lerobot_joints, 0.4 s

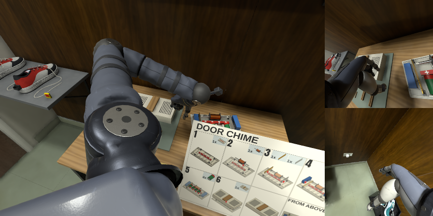R joints 93 38 -57 85 -117 97 -143, 631 -227 1202, 0 0 -100, 100 0 0, 96, tips 15 -12 123, 21 106 124, 4 106 125, -13 107 122, -28 104 102. L joints 75 89 -99 121 48 -94 127, 345 512 874, -6 0 -100, -1 -100 0, 27, tips 15 -17 125, 15 -76 126, 7 -43 74, -10 -40 66, -21 -39 59. Torso joints 693. Head 69 45. Camera 80 76 1407, 25 66 -71, 93 -36 0
{"right_j1.pos": 93.4, "right_j2.pos": 38.2, "right_j3.pos": -57.4, "right_j4.pos": 84.8, "right_j5.pos": -116.8, "right_j6.pos": 96.9, "right_j7.pos": -142.6, "right_grip.pos": 100, "right_thumb_x.pos": 14.9, "right_thumb_y.pos": -12.0, "right_thumb_z.pos": 123.1, "right_index_x.pos": 21.1, "right_index_y.pos": 105.6, "right_index_z.pos": 124.2, "right_middle_x.pos": 3.9, "right_middle_y.pos": 106.3, "right_middle_z.pos": 125.3, "right_ring_x.pos": -12.5, "right_ring_y.pos": 106.7, "right_ring_z.pos": 121.6, "right_little_x.pos": -28.1, "right_little_y.pos": 104.4, "right_little_z.pos": 102.2, "left_j1.pos": 74.9, "left_j2.pos": 89.3, "left_j3.pos": -99.5, "left_j4.pos": 121.1, "left_j5.pos": 48.5, "left_j6.pos": -93.8, "left_j7.pos": 127.1, "left_grip.pos": 29, "left_thumb_x.pos": 15.0, "left_thumb_y.pos": -17.4, "left_thumb_z.pos": 124.6, "left_index_x.pos": 15.1, "left_index_y.pos": -76.3, "left_index_z.pos": 125.8, "left_middle_x.pos": 6.6, "left_middle_y.pos": -43.3, "left_middle_z.pos": 74.0, "left_ring_x.pos": -10.0, "left_ring_y.pos": -40.1, "left_ring_z.pos": 66.0, "left_little_x.pos": -21.3, "left_little_y.pos": -39.4, "left_little_z.pos": 59.1, "t1.pos": 693.4, "pan.pos": 68.9, "tilt.pos": 45.1}

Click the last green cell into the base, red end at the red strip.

{"right_j1.pos": 93.4, "right_j2.pos": 38.1, "right_j3.pos": -57.5, "right_j4.pos": 84.7, "right_j5.pos": -116.8, "right_j6.pos": 96.9, "right_j7.pos": -142.5, "right_grip.pos": 100, "right_thumb_x.pos": 14.9, "right_thumb_y.pos": -12.0, "right_thumb_z.pos": 123.1, "right_index_x.pos": 21.1, "right_index_y.pos": 105.6, "right_index_z.pos": 124.3, "right_middle_x.pos": 3.9, "right_middle_y.pos": 106.3, "right_middle_z.pos": 125.3, "right_ring_x.pos": -12.6, "right_ring_y.pos": 106.7, "right_ring_z.pos": 121.6, "right_little_x.pos": -28.1, "right_little_y.pos": 104.3, "right_little_z.pos": 102.2, "left_j1.pos": 70.8, "left_j2.pos": 103.9, "left_j3.pos": -100.0, "left_j4.pos": 124.0, "left_j5.pos": 53.1, "left_j6.pos": -93.4, "left_j7.pos": 132.4, "left_grip.pos": 28, "left_thumb_x.pos": 15.1, "left_thumb_y.pos": -17.1, "left_thumb_z.pos": 124.6, "left_index_x.pos": 15.2, "left_index_y.pos": -76.4, "left_index_z.pos": 125.8, "left_middle_x.pos": 6.5, "left_middle_y.pos": -43.3, "left_middle_z.pos": 74.1, "left_ring_x.pos": -10.1, "left_ring_y.pos": -40.1, "left_ring_z.pos": 65.9, "left_little_x.pos": -21.0, "left_little_y.pos": -39.4, "left_little_z.pos": 59.1, "t1.pos": 693.4, "pan.pos": 68.8, "tilt.pos": 45.0}
